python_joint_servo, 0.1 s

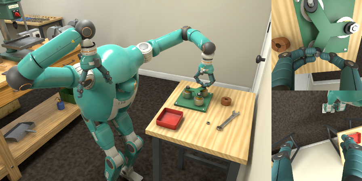R joints 170 103 -95 123 137 -115 -28, 281 -299 1161, 0 0 -100, 0 100 0, 126, tips 0 -75 146, 12 74 147, -12 74 147. L joints 100 97 -69 113 -77 88 -134, 445 358 935, -1 0 -100, -100 -9 1, 8, tips 0 16 129, 12 -10 130, -12 -9 131. Torso joints 402. Base. Camera 957 -749 1591, -61 62 -50, 73 68 -5
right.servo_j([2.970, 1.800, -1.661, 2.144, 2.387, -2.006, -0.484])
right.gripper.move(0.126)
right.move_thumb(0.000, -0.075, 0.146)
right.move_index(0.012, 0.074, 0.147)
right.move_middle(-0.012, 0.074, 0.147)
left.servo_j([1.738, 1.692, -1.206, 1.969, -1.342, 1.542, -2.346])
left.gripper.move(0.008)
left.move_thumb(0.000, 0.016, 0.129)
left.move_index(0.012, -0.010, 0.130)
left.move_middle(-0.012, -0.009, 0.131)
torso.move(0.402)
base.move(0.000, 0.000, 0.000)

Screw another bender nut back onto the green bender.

right.servo_j([2.970, 1.801, -1.661, 2.144, 2.387, -2.007, -0.485])
left.servo_j([1.738, 1.690, -1.207, 1.975, -1.342, 1.540, -2.340])
left.gripper.move(0.010)
left.move_thumb(0.000, 0.018, 0.129)
left.move_index(0.012, -0.011, 0.130)
left.move_middle(-0.012, -0.011, 0.131)
